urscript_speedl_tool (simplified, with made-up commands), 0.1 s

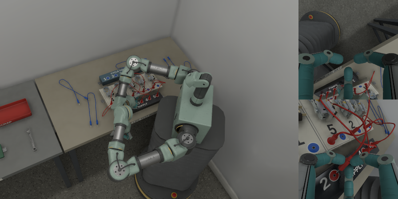R 78 1472 1031, 47 57 68, 88 -19 -44, 10, tips 0 -15 132, 10 7 131, -9 7 131. L -3 1354 689, 0 100 1, -91 0 -42, 24, tips 0 20 133, 17 -10 132, -17 -10 133. Base. Camera 1540, 9 81 57, 99 -11 0

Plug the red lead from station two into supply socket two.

right: speedl(in_tool([0.009, -0.004, 0.012, 0.00, 0.00, 0.00]), a=5)
right: rq_move(255)
right: set_thumb([0.000, 0.000, 0.000])
right: set_index([0.000, 0.000, 0.000])
right: set_middle([0.000, 0.000, 0.000])
left: speedl(in_tool([0.000, 0.000, 0.000, 0.00, 0.00, 0.00]), a=5)
left: rq_move(212)
left: set_thumb([0.000, 0.000, 0.000])
left: set_index([0.000, 0.000, 0.000])
left: set_middle([0.000, 0.000, 0.000])
set_base([0.000, 0.000, 0.00])
